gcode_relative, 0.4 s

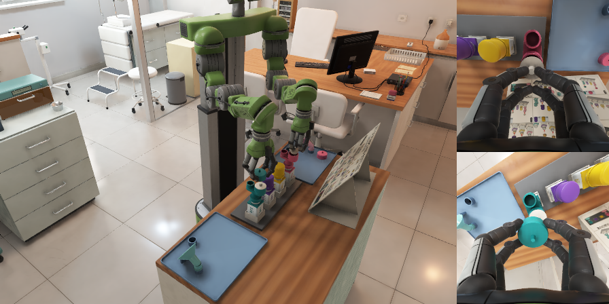R 642 -360 245, 0 0 -100, 10 100 0, 30, tips 19 -22 145, 18 24 146, -18 23 145, -18 -23 145. L 571 -84 215, 0 0 -100, -31 95 0, 7, tips 18 9 146, 18 -14 146, -18 -5 145, -18 6 145. Base. Camera 1348 -993 952, -68 48 -55, 58 81 -1

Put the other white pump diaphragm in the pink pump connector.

T1 G91 G1 X0.0 Y0.0 Z0.0 A0.0 B0.0 C0.0 S14.7
T2 G91 G1 X-1.4 Y-0.6 Z-14.3 A-0.2 B0.1 C0.0 S0.0
